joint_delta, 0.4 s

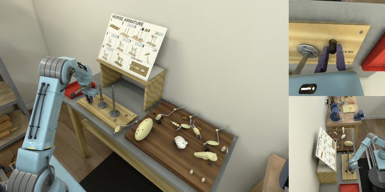R joints -28 39 10 91 -24 60 10, 521 316 12, 0 0 -100, -25 97 0, 20. Torso joints 462. Base. Camera 65 -464 714, 64 46 -61, 62 -78 6

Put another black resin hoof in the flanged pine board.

R500502499504501492504480 B500500500
